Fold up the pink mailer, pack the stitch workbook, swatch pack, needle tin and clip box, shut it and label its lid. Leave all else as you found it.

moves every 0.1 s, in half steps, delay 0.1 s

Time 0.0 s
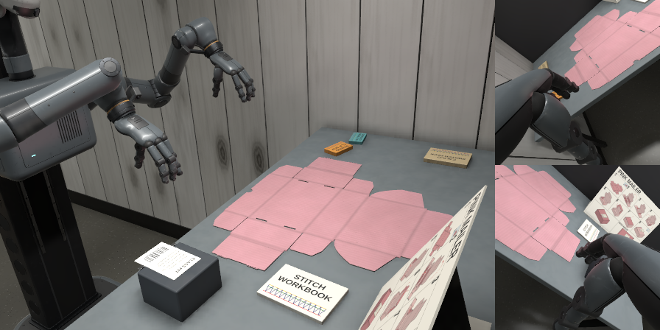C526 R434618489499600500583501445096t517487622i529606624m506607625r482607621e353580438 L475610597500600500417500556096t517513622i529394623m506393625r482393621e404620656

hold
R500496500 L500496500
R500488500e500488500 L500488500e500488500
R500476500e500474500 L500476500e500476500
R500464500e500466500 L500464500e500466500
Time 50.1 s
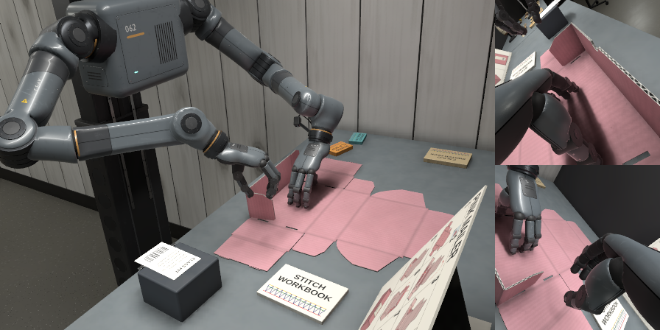C526 R493631477517599499598483495029t517524623i526569625m506569625r485570621e373585464 L523656518499600502555499583096t517513622i529394623m506394625r482393621e505596616

hold
R500500500
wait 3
Lm500497499
L499508502
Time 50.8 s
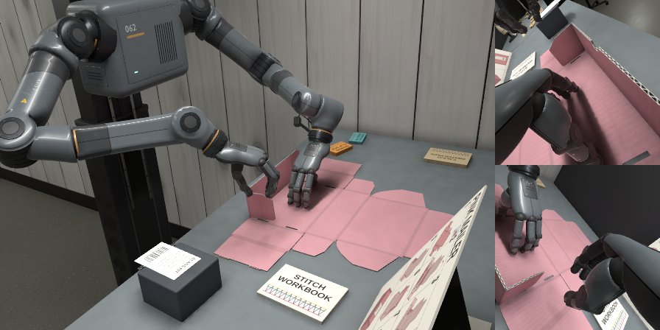C526 R493631477517599499598483494029t517524623i526569625m506569625r485570621e372585464 L523656518499600502555499583096t517513622i529394623m506393625r482393621e505596616

L499512502
L499518502m500498500
L500522500
L500526500m500498501
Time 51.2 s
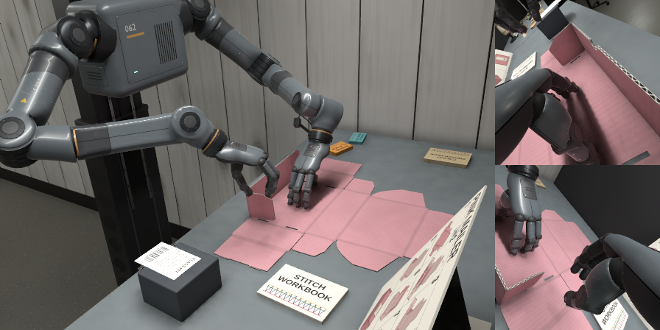C526 R493631477517599499598483495029t517524623i526569625m506569625r485570621e372585464 L523657518499600500555501583096t517514622i529394623m506393623r482393621e504596616

L500530503506500499500m500498502
L500534503
L500534503t500499500
L499536502
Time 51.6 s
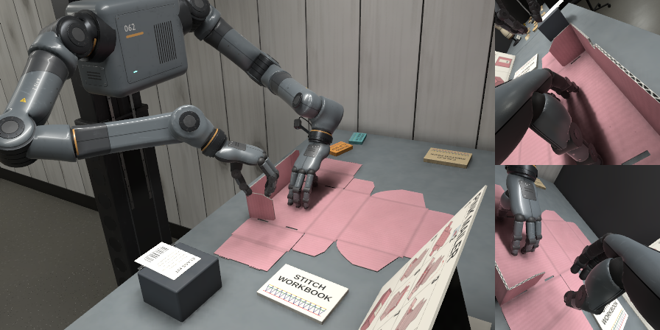C526 R492631478517599499598483495029t517524623i526569625m506569625r485570621e372585464 L523657518499600497555503583096t517514621i529394623m506393623r482393621e504597616

R503504495 L500536500m500498503
Lt500498501
R505504493
Lt500497501
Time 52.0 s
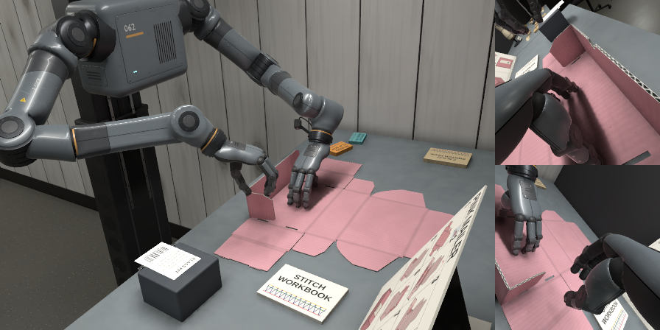C526 R492631478517599499598483495029t517524623i526569625m506569625r485570621e372585464 L523657518498600496556504583096t517514621i529394623m506394624r482393621e504597616

Lm500496502
Rt500499501i500503501m500499499
Rt500489502i501513503m500488491r501492496 Lt500497501
R506504495t500476501i502525501m500479475r502478483 L500538503
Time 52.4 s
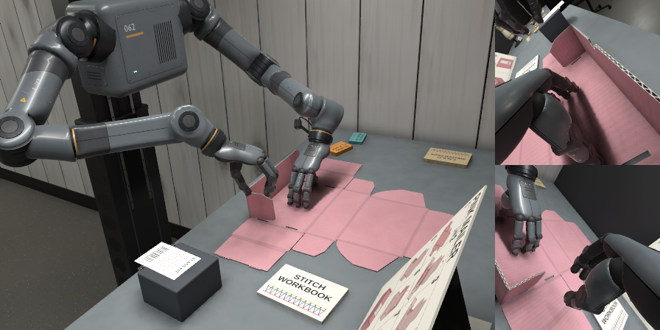C526 R492631478517599499598483495032t516521624i526574626m506566622r486568620e372585464 L523657518498600496556504583096t517514621i529394623m506394625r482393621e504597616

Rt501469498i503530498m500479462r502470461 Lt500496501
Rt500473496i502523496m500486465r501480454
Rt500484497m500495479r500493465 Lm500496501
Rm500498491r500500486 Lt500496501
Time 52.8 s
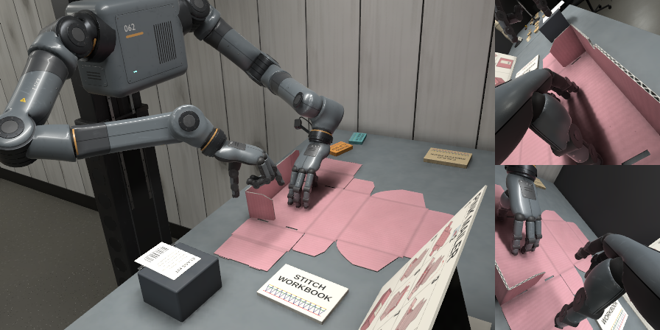C526 R492630478517599499598483495068t517489622i529604624m506544581r487540573e372585464 L523657518498600496556504583096t517513621i529394623m506393625r482393621e504597617

Rm500500494r500500495 Lm500496501
Rr500500497 Lt500495501
L498540499
Rm500500499 Lt500494501
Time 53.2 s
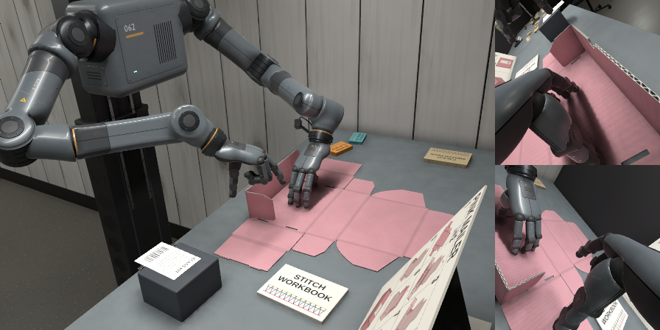C526 R492630478517599499598483495071t516487622i529605623m506544576r487540567e372585464 L523657518498600496556504583096t517513622i529394623m506392625r482393621e504597617

Lt500496500
hold
hold
R512510489502496501500t500503501i499491502
R520516482500488503500t500508502i498486502 Lm500498502
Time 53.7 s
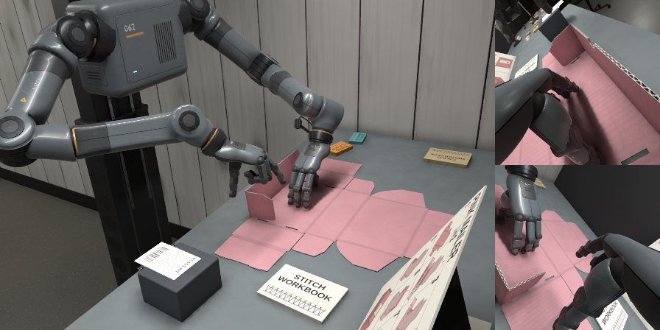C526 R492630478517599499598483495071t516487622i529605623m506544575r487540567e372585464 L523657518499600497556503583096t517512621i529394623m506392624r482393621e504597616

R531526473499478504500t500512502i498484498
R544534465499470504500t500510501i499488494 L498540499
R549538461499464504500t500510498i499489488
R549538458499462504500t500510493i499489487
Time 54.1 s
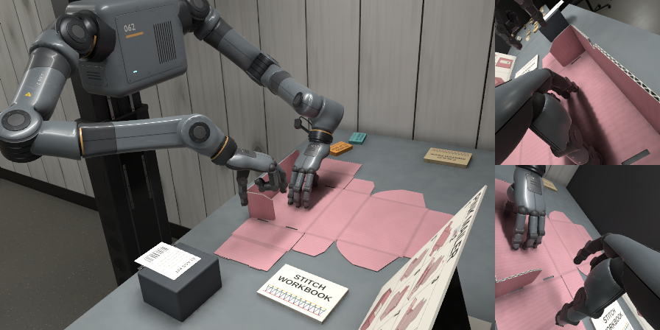C526 R499636473514599501598486513049t517499624i527586621m506544575r487540567e383578459 L523657518499600497556504583096t517512621i529394623m506393625r482393621e504597616

R550538457499464504500t501511487i500497493
R550538457498464506500t501511485i500497495
R548538460498462506500t500507496i500498499
R548540460499462504500t500510503i499487495m500500497r500500498 Lm500498501
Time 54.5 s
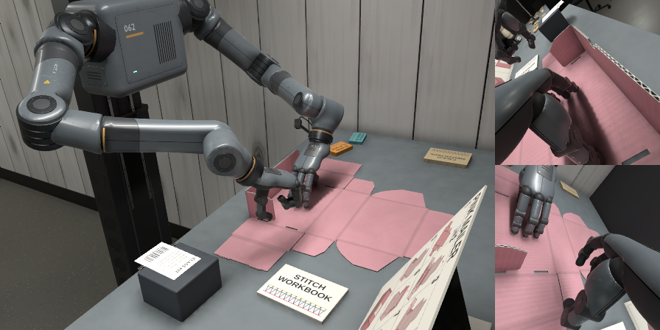C526 R508643465510599503591490540031t518514610i527578610m506544575r487540567e401575458 L523657518499600497556504583096t517512621i529394623m506393625r482393621e504597616

R543544467499470504500t500502497i500499499m500500499r500500501
R536550474499478504500t501507494i500495498m500500499r500500499
R525556481500486503500t500497495i501506502m500500502r500500501 Lt499496501
R518558488t499497498i500504501
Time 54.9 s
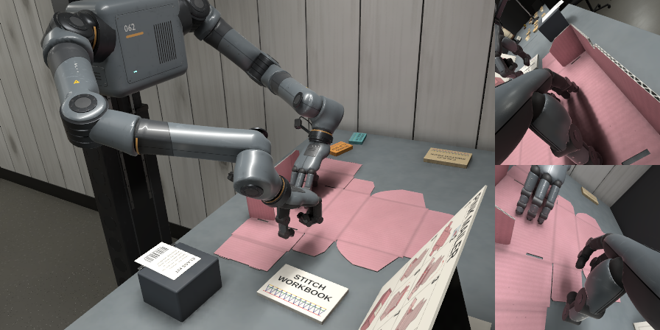C526 R516652459507600505581491558021t518520608i526572608m506544574r487540566e418579466 L523657518499600497556503583096t517512621i529394623m506393624r482393621e504597616

R514548490m500500501
R510534492
R507520493
hold
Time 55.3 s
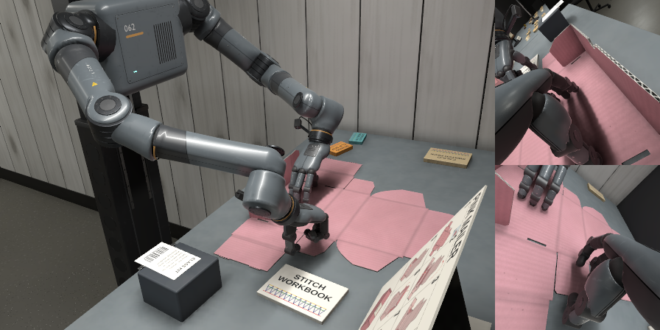C526 R518660459507600505580491559027t517516607i527576609m506544575r487540567e423581470 L523657518499600497556503583096t517512621i529394623m506393624r482393621e504597616

hold
hold
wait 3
Lm500498502
R503510495
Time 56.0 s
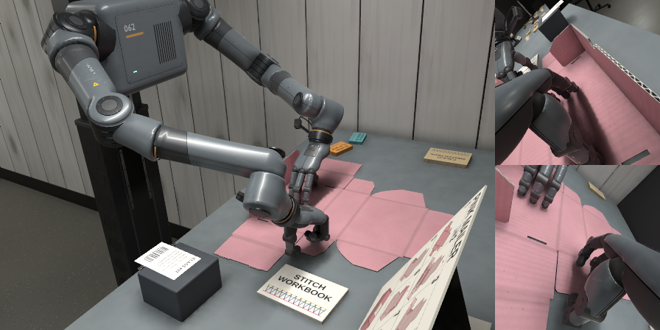C526 R518660459507600505580492559027t517516607i527576609m506544575r487540567e423581470 L523657518499600497556503583096t517512621i529394623m506393624r482393621e504597616

R503514495
R503518495
R506518495
R506518495
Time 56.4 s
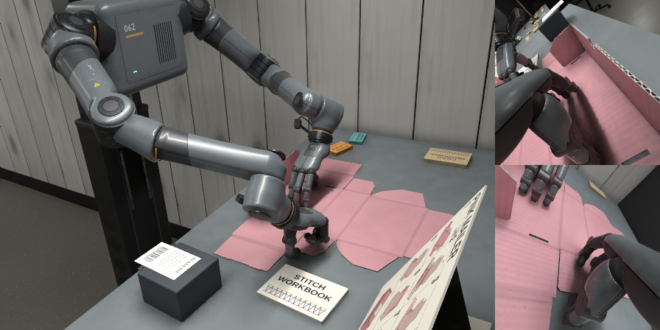C526 R517662459507600505580492559027t517516607i527576609m506544575r487540567e424582471 L523657518499600497556503583096t517512621i529394623m506393624r482393621e504597616

R505516496
R503506495
hold
hold
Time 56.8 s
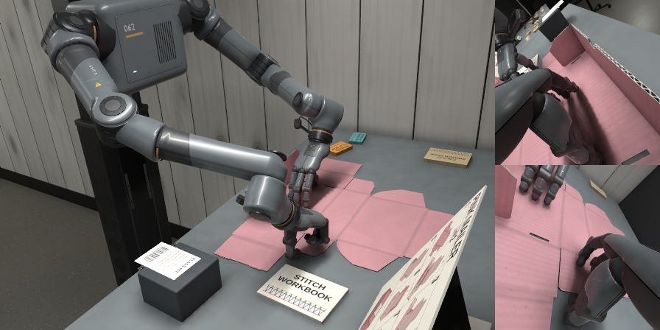C526 R518662459507600505580492559027t517516607i527576609m506544575r487540567e424582472 L523657518499600497556503583096t517512621i529394623m506393624r482393621e504597616

Lt500496501
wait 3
Lt500496501
R507508497
R509508501
R509506504
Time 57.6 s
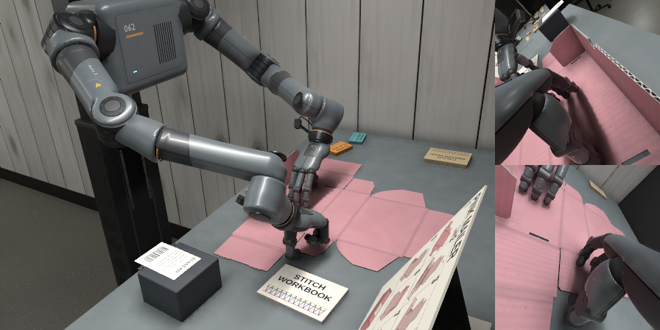C526 R518662459507600505580492559027t517516607i527576609m506544575r487540567e424582472 L523657518499600497556504583096t517512621i529394623m506393625r482393621e504597616

R509506504
R511508505
R505506493t501501500
R503508492
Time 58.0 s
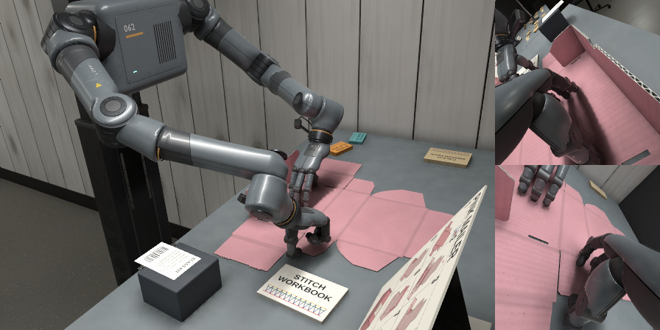C526 R518662460507600505580492559028t516515608i527576609m506544575r487540567e424582472 L523657518499600497556504583096t517512622i529394623m506393625r482393621e504597616

hold
hold
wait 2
R506506499
R509504501 Lm500497501
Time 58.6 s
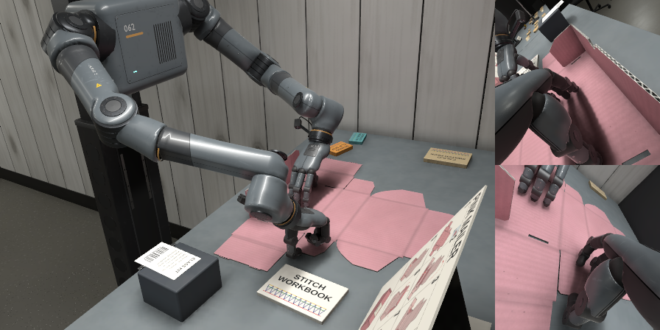C526 R518662460507600505580492559027t517516608i527576609m506544575r487540567e424582472 L523657518499600497556504583096t517511622i529394623m506393625r482393621e504597616

R509498501505500493500
R507490500511500488500
R506484499514500483500
R506480499517500480500
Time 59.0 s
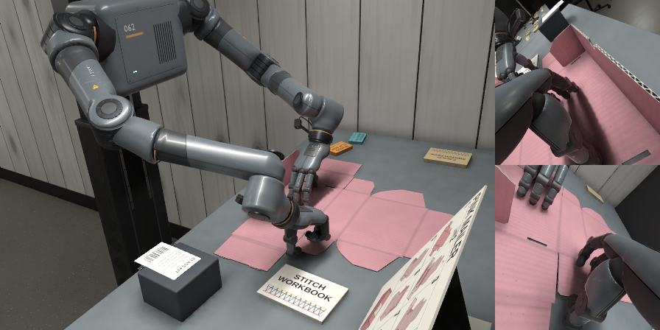C526 R518659460513599509579484559028t517515608i527576609m506544575r487540567e421583470 L523657518499600497556503583096t517511622i529394623m506393624r482393621e504597616

R507478500517500480500t502502499
R509478504515500482500
R511476508512500486500t502503499
R515478513509498491500t502503499
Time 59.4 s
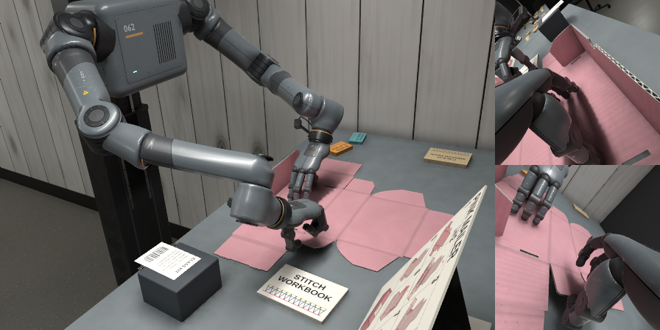C526 R519653461527595519576467556028t517515608i527576609m506544575r487540567e416585469 L523657518499600497556503583096t517512622i529394623m506393624r482393621e504597616

R516480511t501502499 Lm500496502
R518484515502500501500t501502499
R521488519498502506500
R522490521495500507500t500501500 Lm500496501
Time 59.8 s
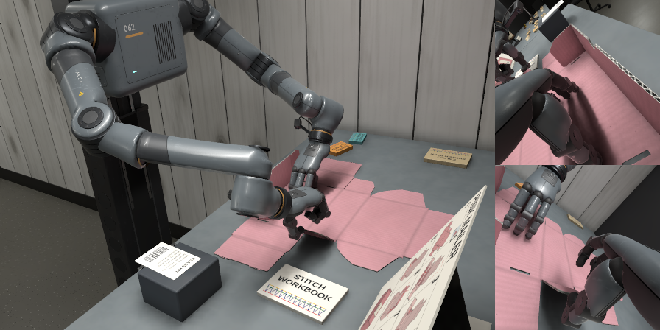C526 R521647465528594521575465556026t518517607i527576609m506544575r487540567e415584468 L523657518499600497556504583096t517511622i529394623m506393625r482393621e504597616

R522494521495500507500e507484493
R522496518497500508500
R516502509498500506500
Rt499499501
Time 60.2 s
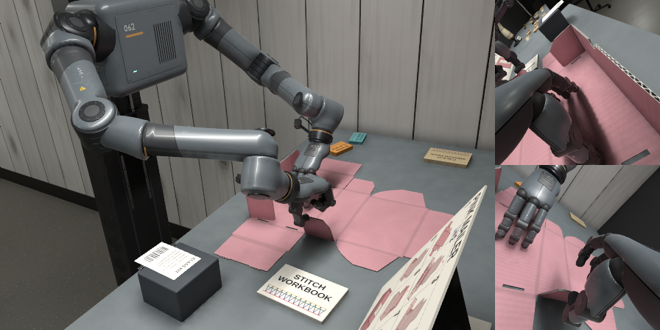C526 R524645469524596517576471557025t518518607i527576609m506544575r487540567e416581467 L523657518499600497556503583096t517511622i529394623m506393625r482393621e504597616

hold
R503506495
hold
Rt500499500
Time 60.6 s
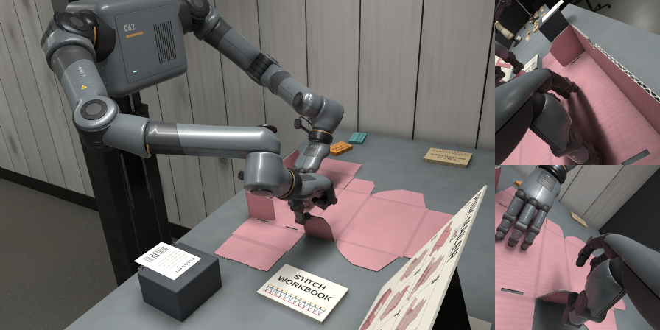C526 R525644470523596517577471557026t517517608i527576609m506544575r487540567e416581467 L523657518499600497556503583096t517511622i529394623m506393625r482393621e504597616

hold
hold
R506510495
R509512491
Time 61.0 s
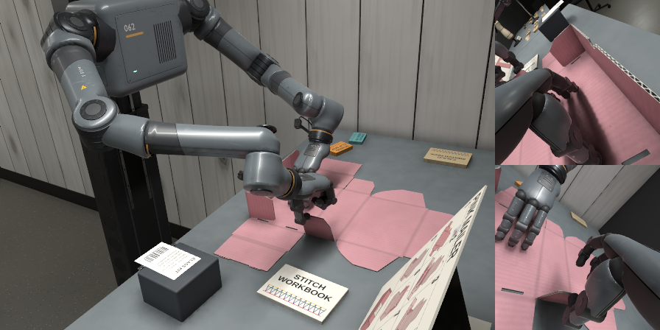C526 R525645470523596517577471557027t517516608i527576609m506544575r487540567e417581467 L523657518499600497556503583096t517511622i529394623m506393625r482393621e504597616

R510512490
Lm500497501
hold
hold
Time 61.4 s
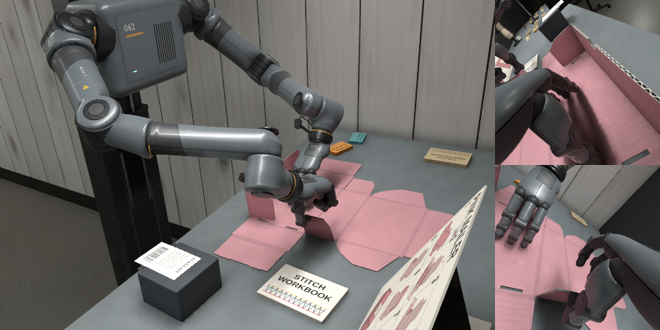C526 R525645469523596517577471557027t517516608i527576609m506544575r487540567e418581468 L523657518499600497556503583096t517511622i529394623m506393624r482393621e504597616

Rt500501500 Lt501497500
hold
Lt501497501
hold
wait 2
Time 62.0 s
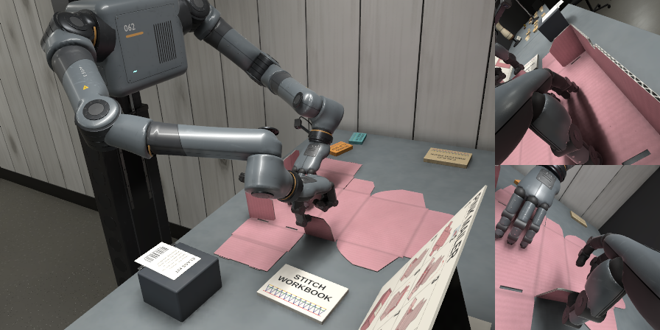C526 R525645469523596517577471557027t517517608i527576609m506544575r487540567e418581468 L523657518499600497556503583096t517512622i529394623m506393624r482393621e504597616

R501506491
R499506484
R492510473
R485520462503502500500 Lm500496501
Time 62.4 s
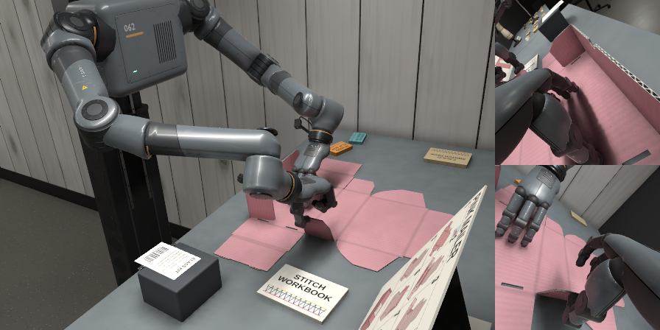C526 R524646467523596517577471557027t517517608i527576609m506544575r487540567e417581467 L523657518499600497556503583096t517511622i529394623m506393624r482393621e504597616

R479538456 Lt500497500
R479554453501500498500
R488562465
R497560480500502503500 Lt500496501
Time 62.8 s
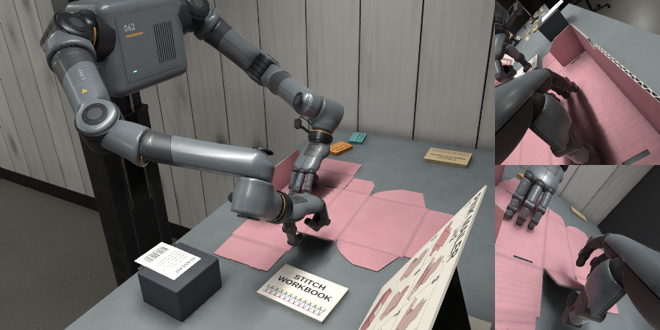C526 R519655459525595518577469557027t517517608i527576609m506544575r487540567e419584470 L523657518499600497556503583096t517511621i529394623m506393624r482393621e504597616

R511538498499504504500
R522512511497504505500
R526490518497504505500
R526474523498504503500 Lm500496502
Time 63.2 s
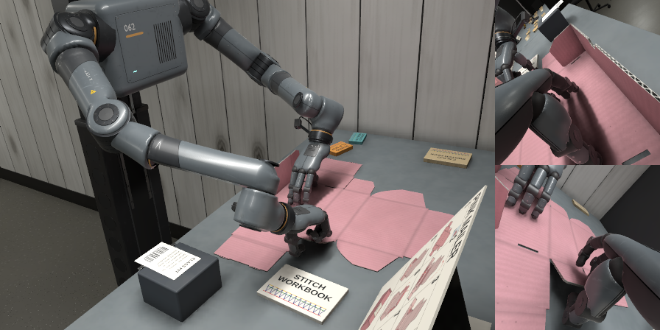C526 R522657462522596516579473555027t517517608i527576609m506544575r487540567e421585472 L523657518499600497556503583096t517511621i529394623m506393624r482393621e504597616

R526466526e487488481
R529466532e497484483
R533474540
R537486545t500499500
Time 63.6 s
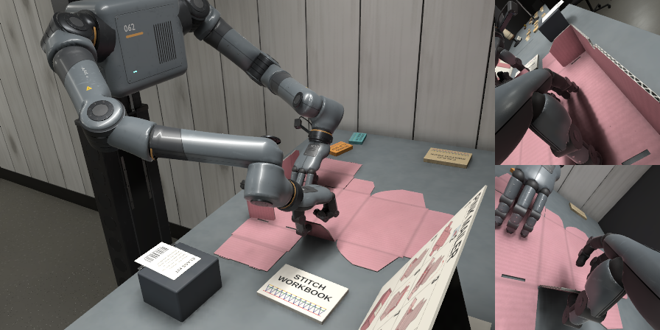C526 R527649469522596514580474554027t517517608i527576609m506544575r487540567e419582469 L523657518499600497556504583096t517511622i529394623m506393625r482393621e504597616

R540502548
R539518545
R535532541 Lm500496501
R529542532t500501500
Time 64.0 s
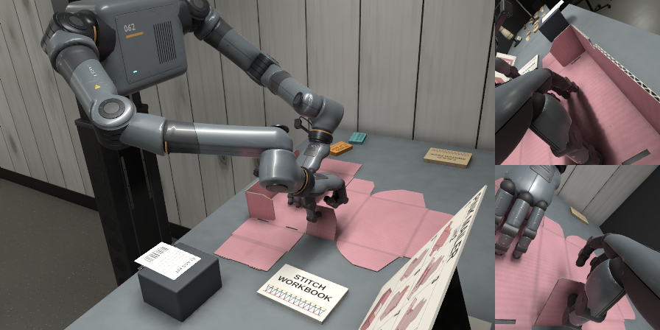C526 R534651480522596515580474554028t517516608i527576609m506544575r487540567e425583473 L523657518499600497556504583096t517511622i529394623m506393625r482393621e504597616

R523544523
R516538511
R510530502
R508524499
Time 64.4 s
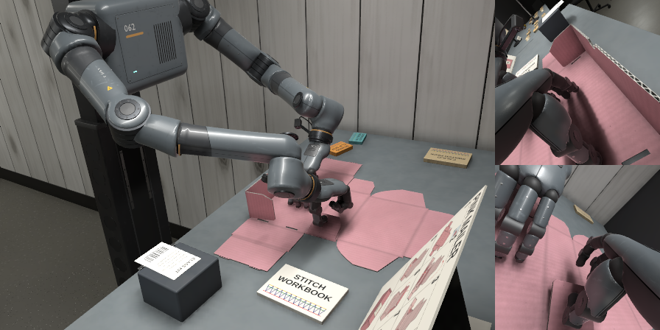C526 R537657485522596515580473554027t517517608i527576609m506544575r487540567e429585478 L523657518499600497556503583096t517511622i529394623m506393625r482393621e504597616

R505516496
hold
hold
Lm500497500
hold
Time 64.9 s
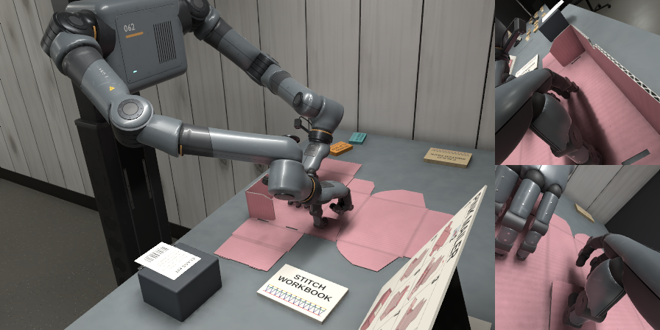C526 R537658485522596514580474554026t517517607i527576609m506544575r487540567e430586480 L523657518499600497556503583096t517511622i529394623m506393625r482393621e504597616

Rt501499500
hold
Rt501499501
R503508495 Lt501497501m500497502
R499496487
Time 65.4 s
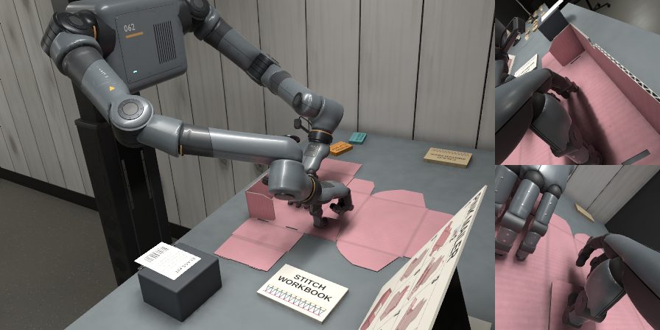C526 R537658485522596514580474554027t517517607i527576609m506544575r487540567e430586480 L523657518499600497556503583096t517511622i529394623m506392623r482393621e504597616

R492476477502500501500
R482456463e466480454
R472446449
R465442441502498501500t499500500
